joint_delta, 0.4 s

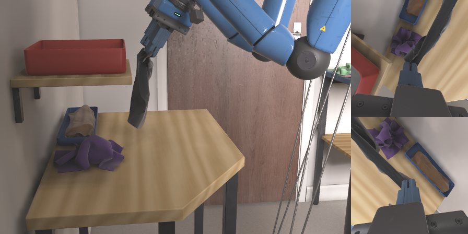R joints -4 7 129 7 -102 -52, 530 -157 275, 55 16 -82, 75 -54 39, 2. L joints -26 14 121 -5 -104 -53, 530 20 275, 50 -15 -85, -85 -27 -45, 2. Torso joints 766. Base. Camera 614 1100 402, -13 -96 -27, -99 13 0

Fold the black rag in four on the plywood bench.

R530514485510491474500 L483521471488501502498 B500500500
